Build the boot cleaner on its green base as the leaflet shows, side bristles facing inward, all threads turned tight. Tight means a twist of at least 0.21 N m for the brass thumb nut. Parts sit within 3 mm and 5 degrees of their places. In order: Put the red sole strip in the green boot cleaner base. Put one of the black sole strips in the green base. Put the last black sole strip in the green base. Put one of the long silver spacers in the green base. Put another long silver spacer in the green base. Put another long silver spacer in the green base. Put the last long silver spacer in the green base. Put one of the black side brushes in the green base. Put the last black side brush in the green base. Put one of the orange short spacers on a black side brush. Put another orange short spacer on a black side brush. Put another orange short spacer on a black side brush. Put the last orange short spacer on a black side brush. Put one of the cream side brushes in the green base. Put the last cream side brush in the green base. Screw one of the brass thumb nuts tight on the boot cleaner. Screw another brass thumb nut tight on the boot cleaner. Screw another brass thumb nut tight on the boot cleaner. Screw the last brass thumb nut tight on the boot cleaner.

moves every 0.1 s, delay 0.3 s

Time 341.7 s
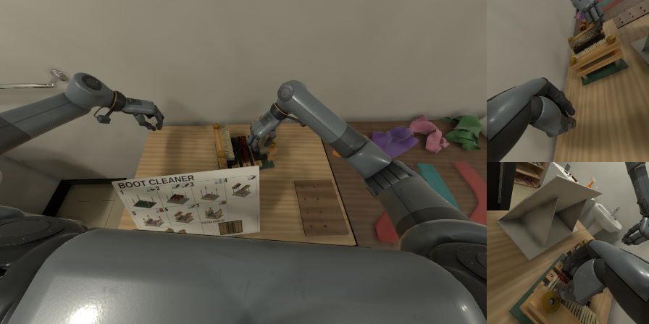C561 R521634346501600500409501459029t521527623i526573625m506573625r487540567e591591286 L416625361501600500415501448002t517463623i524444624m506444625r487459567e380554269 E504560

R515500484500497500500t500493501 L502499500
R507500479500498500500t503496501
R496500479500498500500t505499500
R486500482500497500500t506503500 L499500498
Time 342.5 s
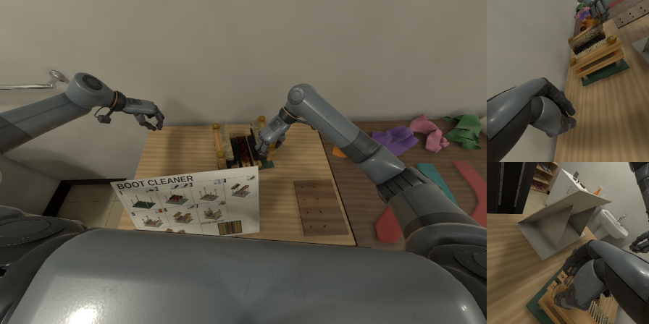C561 R526635339501600500412501452044t518512624i526573625m506573625r487540567e595591282 L416625361501600500414500448002t517463623i524444624m506444625r487459567e379554269 E504560

R502500525500497501500t494502500
R515501518500497500500t493497500
R523502508500497500500t493495501 L503499501
R524501498500497500500t495492501
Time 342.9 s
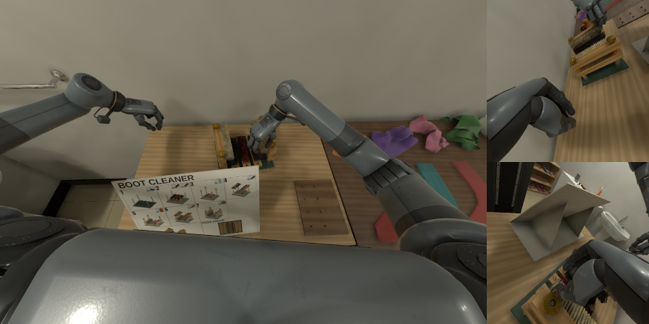C561 R521634344501600500414500449029t521527623i526573625m506573625r487540567e590590287 L416625361501600500415501447002t517463623i524444624m506444625r487459567e380554269 E504560

R519500488500497500500t499491501 L503499500500501500500
R512500481500498500500t503493501
R501501478500498500500t505497500
R491500480500497500500t506501500
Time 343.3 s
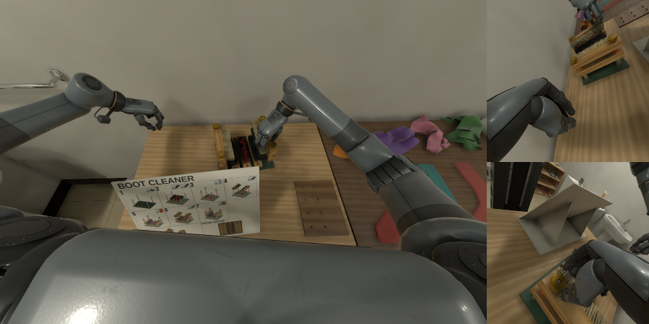C561 R528635346501600500416500445034t511522623i526573625m506573625r487540567e590588288 L416625361501600500415501448002t517463623i524444624m506444625r487459567e379554268 E504560

R480500486500497500500t506505500 L499499498
R475500494500497500500t504508500 L498500499
R476500508500497500500t500511499
R482499520500497500500t496510499 L498501500
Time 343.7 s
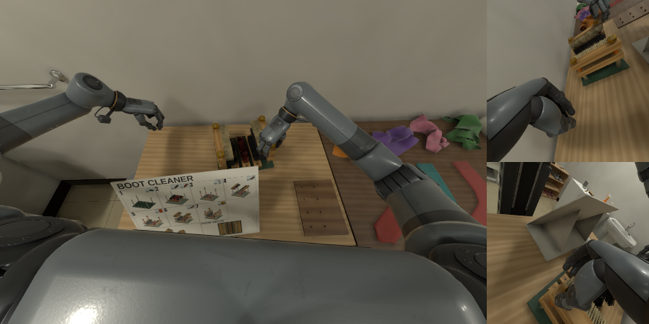C561 R528635338501600500418501442045t516511624i526573625m506573625r487540567e594590283 L416625362501600500414501448002t517463623i524444624m506444625r487459567e379555269 E504560

R495500525500496500500t495504500
R510501522500496500500t493498500
R520501513500497501500t494495501
R525501503500498501500t495493501 L503499500
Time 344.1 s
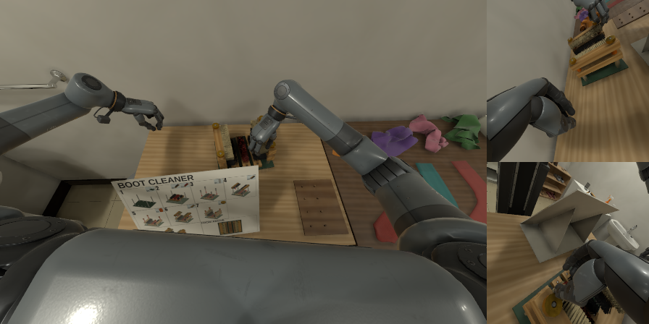C561 R521635342501600500421501439030t521526623i526573625m506573625r487540567e589590288 L416625361501600500415501448002t517463623i524444624m506444625r487459567e380554270 E504560

R522501492500498500500t498492501 L503499500
R517500486500497499500t502493501 L502499500
R510500495t504497501
R505499507500498500500t505500500
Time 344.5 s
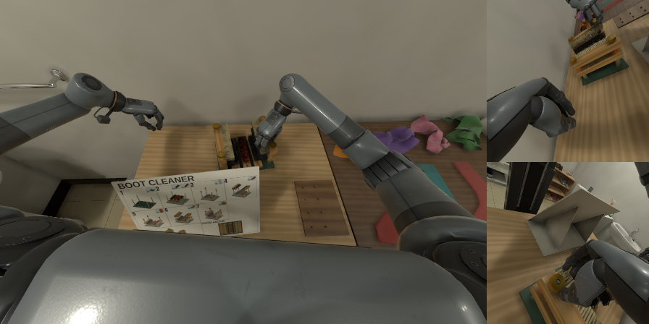C561 R528635346500600500423500436034t512522623i526573625m506573625r487540567e588588290 L416625361501600500415501448002t517463623i524444624m506444625r487459567e380554269 E504560

R501498510500498500500t503502500 L498500500
Rt502503500
hold
hold
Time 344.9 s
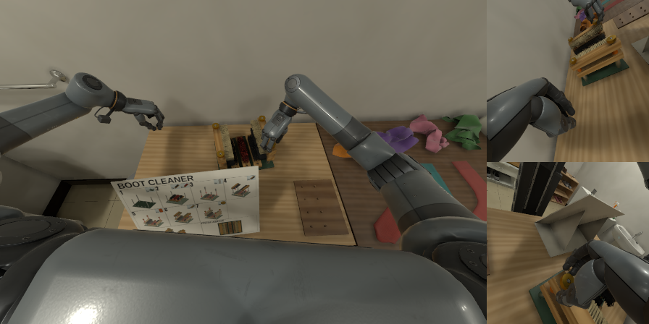C561 R532635346501600500426501433039t516517624i526573625m506573625r487540567e590587289 L416625362501600500414501448002t517463623i524444624m506444625r487459567e379554269 E504560

R497501496
R493501493 L501500499
R496501488
R500501483
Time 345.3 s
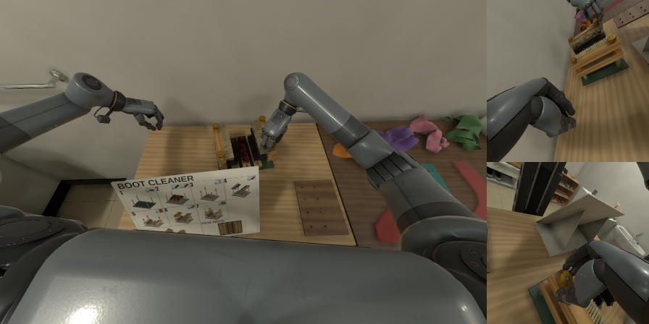C561 R531635346501600500426501433036t517520624i526573625m506573625r487540567e590587290 L416625362501600500415501448002t517463623i524444624m506444625r487459567e380554269 E504560

R496500479500500501500t501505500
R489499480t500506499
R480499488t500509499
R475500498t499509499
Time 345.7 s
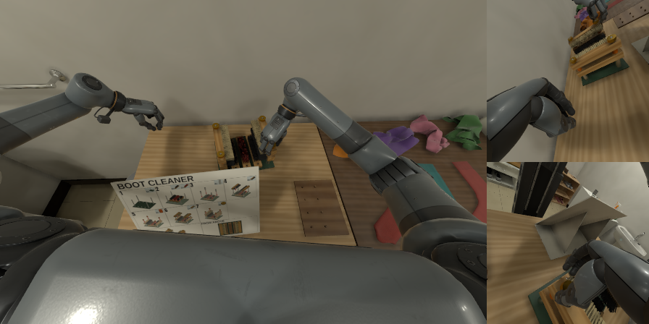C561 R530635340501600500426501433041t516515624i526573625m506573625r487540567e592588286 L416625361501600500415501448002t517463623i524444624m506444625r487459567e379554269 E504560

R478500511t497507499
R487501521
R501500522t499498500
R513500517
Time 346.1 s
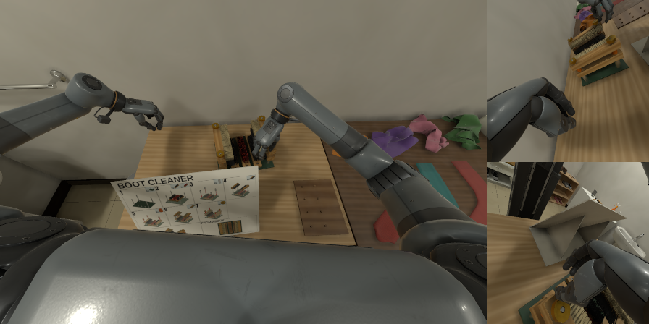C561 R523635337500600501426500433033t518523623i526573625m506573625r487540567e591591286 L416625362501600500415501448002t517463623i524444624m506444625r487459567e379554270 E504560

R519499509t500495501
R522499503t501494501
R520500493t503494501e517498492 L501499500
R517501487
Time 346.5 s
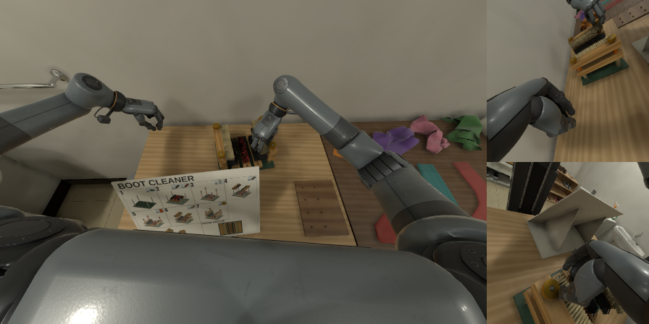C561 R524635345500600500426500433031t515525623i526573625m506573625r487540567e586588290 L416625361501600500415501448002t517463623i524444624m506444625r487459567e380554269 E504560

R511501495t506500500
R506500506500501500500t505503500 L501499499
R501499509t501503500 L499500500
Rt499502500
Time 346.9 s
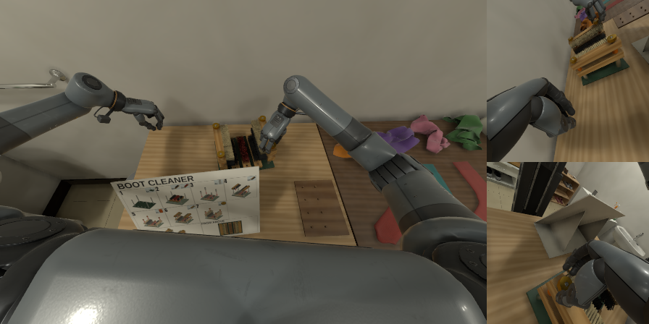C561 R531635343500600500426500433039t516517624i526573625m506573625r487540567e591587288 L416625361501600500415501448002t517463623i524444624m506444625r487459567e379554269 E504560

L499501500
R501500499
hold
hold
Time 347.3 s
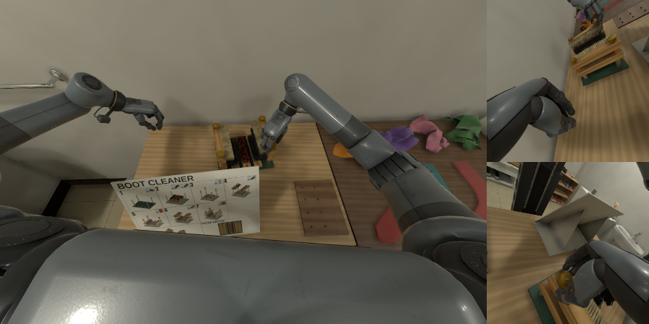C561 R532635346500600500425500433036t518520624i526573625m506573625r487540567e591586289 L416625361501600500415501448002t517463623i524444624m506444625r487459567e380554269 E504560

Rt499506500i499494500m500494500
hold
Ri499493500m500494500
Rt500505500i499493500m500494500
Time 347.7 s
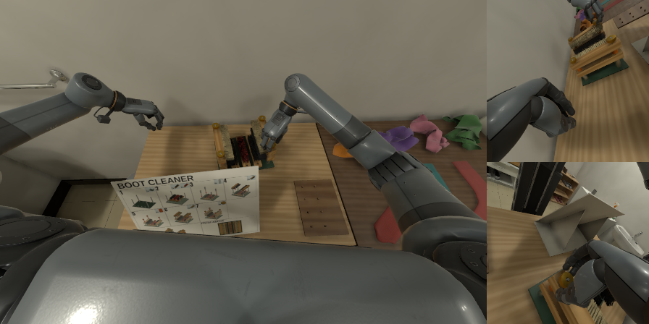C561 R532635346500600501425500433036t517520624i526573625m506572625r487540567e590587289 L416625361501600500415501448002t517463623i524444624m506444625r487459567e379554269 E504560

Rt500505500i499493500m500494500
Rt501506498i500495498m500496498
Rt502520493i499490496m500491495r500500498
Rt504533486i499484493m500485492r500500497
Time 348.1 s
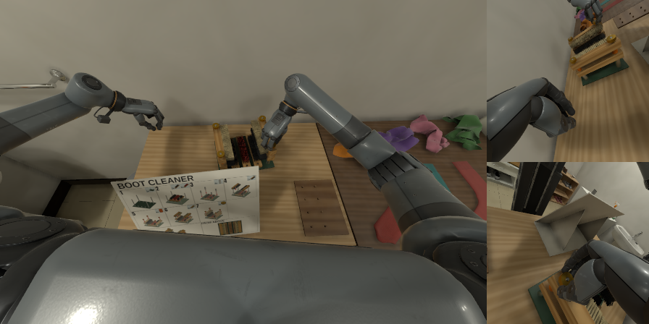C561 R532635346500600501425500433023t517526624i525565626m506566626r487540567e591586289 L416625361501600500415501448002t517463623i524444624m506444625r487459567e380554269 E504560

R500500501500503500500t504536485i499482493m500483492
R500499500500510500500i498481493m500482492r500500497
R500499500500517500500r500500497
R500499500500522500500
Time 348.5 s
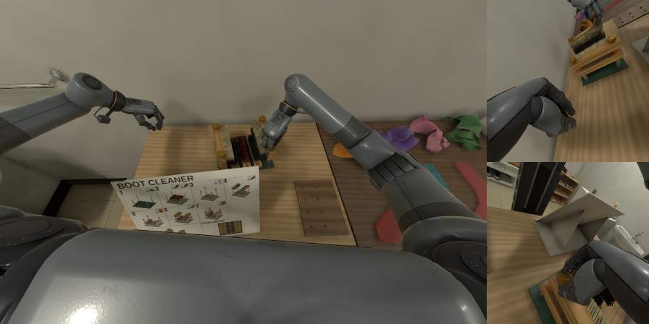C561 R532635346500600500425500434019t517528623i525564624m506565624r487540565e591587289 L416625361501600500415501448002t517463623i524444624m506444625r487459567e379554269 E504560

R500499501500524500500r500500497
R500499501500523500500
R500499501501522500500
R500499501501521500500t507535485r500501497
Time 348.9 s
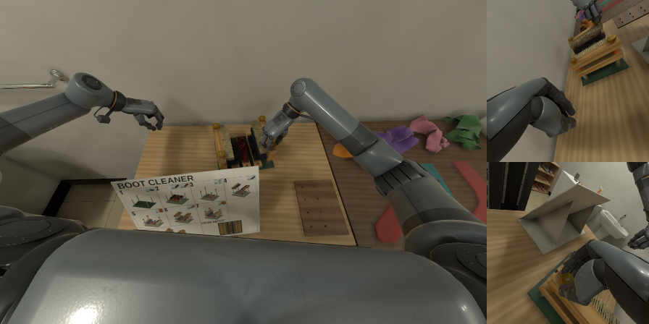C561 R532635345501600500411500455019t515528623i525563624m506565625r487540561e594589285 L416625361501600500415501448002t517463623i524444624m506444625r487459567e380554269 E504560

R500499501500521500500
R500499501500522500500
R500499501501522500500
R500499501501521500500t508535485r500502499
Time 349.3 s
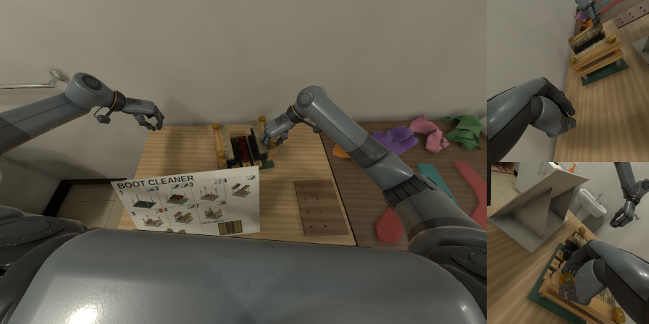C561 R531635345501600500401501485019t514528623i525562624m506565625r487541558e599592278 L416625361501600500415501448002t517463623i524444624m506444625r487459567e380554269 E504560

R500499501500518500500
R501499501500513500500
R501499501500509500500
R501499501500508500500
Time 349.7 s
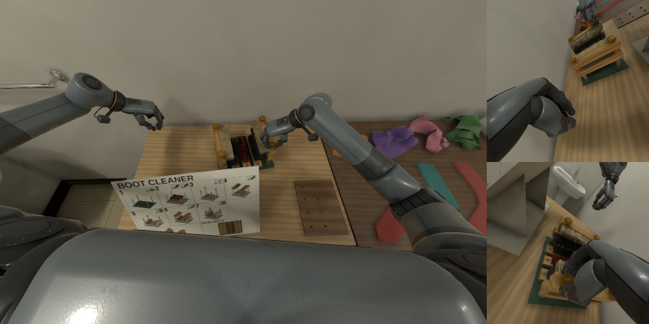C561 R531635345501600500401500516019t514528623i525562624m506565625r486542557e602595271 L416625361501600500415501448002t517463623i524444624m506444625r487459567e380554269 E504560

R501499501501508500500
R501499501501508500500
R501499501500508500500t510535485i499484494m500481491
R501499501500507500500
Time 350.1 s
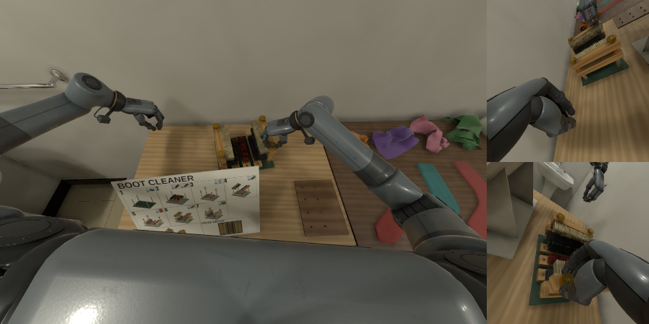C561 R531635345500600500404500529019t513528623i525562624m506565625r486543556e603596268 L416625361501600500415501448002t517463623i524444624m506444625r487459567e380554269 E504560

R501499501500507500500
R501499501500508500500t511535485
R501499501500508500500
R501499501500508499500
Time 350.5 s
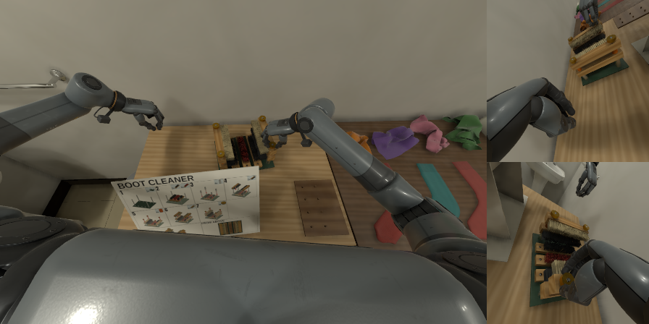C561 R531635345500600500408500538019t513528623i525562624m506566625r486543556e603597266 L416625361501600500415501448002t517463623i524444624m506444625r487459567e380554269 E504560

R501499501500508499500
R500500500500499500500
hold
hold
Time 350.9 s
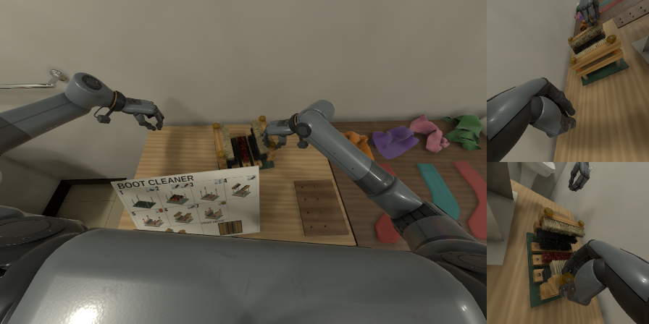C561 R531635345500600500412500548019t515528623i525562624m506566625r486543556e603599264 L416625361501600500415501448002t517463623i524444624m506444625r487459567e380554269 E504560

hold
hold
R501500500500509500500
R501500500500515500500
R500499500500511500500
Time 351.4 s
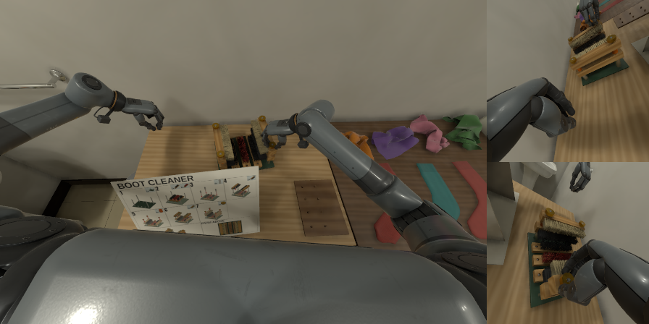C561 R530635345500600500411500545019t516528623i525562624m506565625r486543556e603598264 L416625361501600500415501448002t517463623i524444624m506444625r487459567e379554269 E504560

R501499500500505500500
Rt511535484m500479490
hold
Rt509527490i499488496m500484493 Lt500503500i500497500m500497499
